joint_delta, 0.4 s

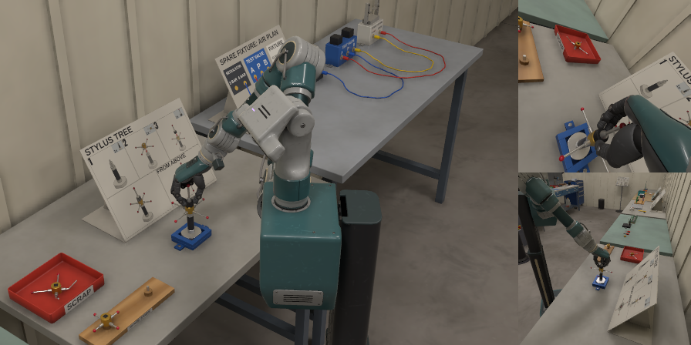R joints 12 128 -59 121 7 7 97, 331 -456 140, -1 1 -100, 99 11 -1, 17, tips 14 32 123, 23 63 124, 6 64 124, -10 43 56, -22 42 51. Torso joints 771. Base. Camera 73 1217 1314, 3 -84 -54, -100 -4 1

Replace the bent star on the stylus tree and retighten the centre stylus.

R497502503508508481508485t505514496i499496499m499492498r500499500l500500500 B500500500
